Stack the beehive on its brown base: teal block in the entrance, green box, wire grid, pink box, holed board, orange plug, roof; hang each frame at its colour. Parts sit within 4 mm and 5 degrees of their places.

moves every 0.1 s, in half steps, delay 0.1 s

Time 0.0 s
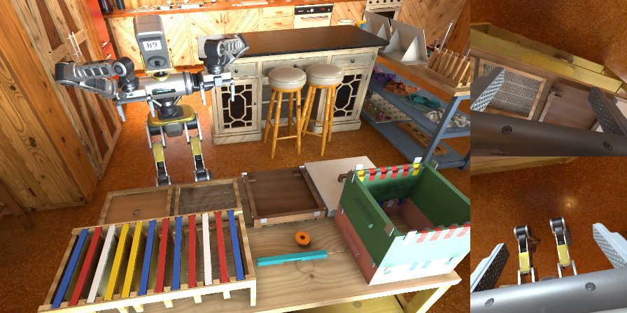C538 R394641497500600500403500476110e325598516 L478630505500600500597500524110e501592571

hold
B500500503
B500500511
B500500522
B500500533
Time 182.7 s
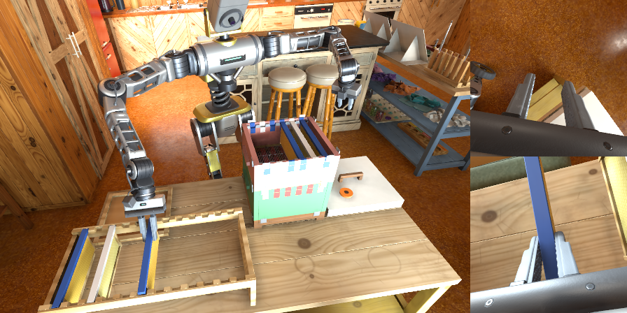C538 R430673369507584446401500486018e395594455 L622652525524594525574499433036e611590583

R508392505
R518394513
R538408527e488474513
R556422541e493476509
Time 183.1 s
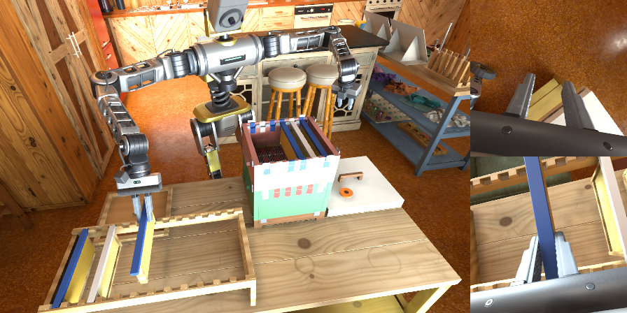C538 R432648371507584446401500487018e389587460 L622652525524594525574499433036e611590583

R571436553e501480502
R577444557
R579450558
R582454559
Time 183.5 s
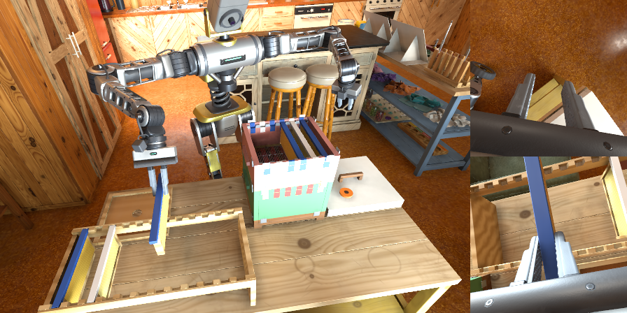C538 R445636382507584446401499487018e389584461 L622652525524594525574499433036e611590583

R582458561
R584460560e533468479
R584460560e540466476
R583462563e547464476
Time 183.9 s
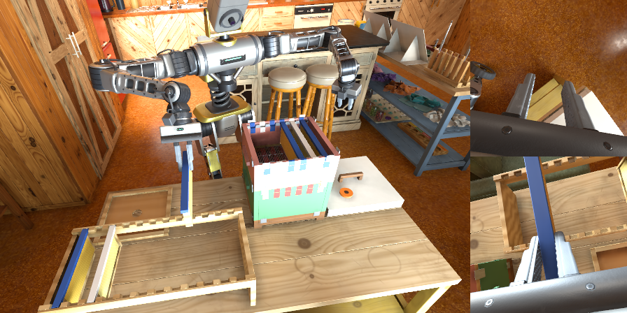C538 R463626395507583445401499487018e395579457 L622652525524594525574499433036e611590583

R583462563e553464476
R582462561e560462478
R584464560e567460479
R585468562e574460481
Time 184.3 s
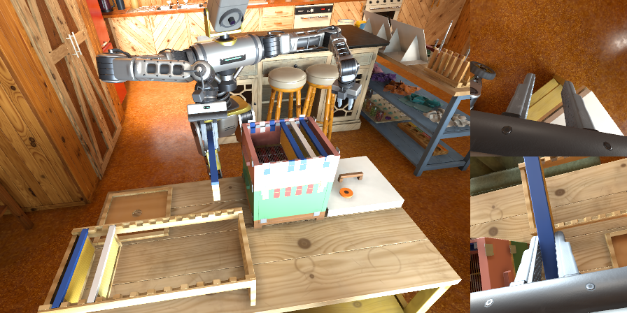C538 R481618409507584446401500487018e406571452 L622652525524594525574499433036e611590583

R586468564e578460486
R586472564e584464490
R586478564e588468495
R588484565e594470499
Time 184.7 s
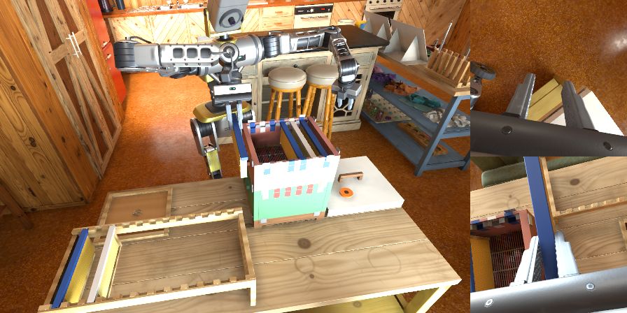C538 R499611423507584446401499487018e424562449 L622652525524594525574499433036e611590583

R588490565e598474504
R588496565e598480511
R586504564e597488515
R581508562e592494519
